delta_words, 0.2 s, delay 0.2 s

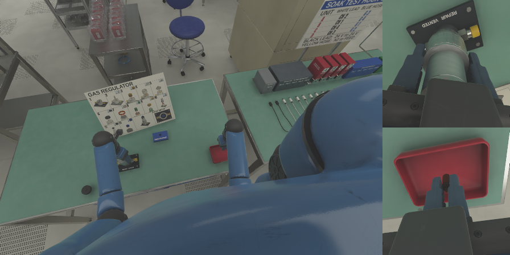R 183 845 349, 0 100 0, 98 0 22, 11. L -356 832 282, 0 100 0, -94 0 33, 57. Base. Camera 916, 0 87 49, 100 0 0

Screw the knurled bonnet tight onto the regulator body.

R right 0 close 11 L left 1 cw 52 close 10 B500500500
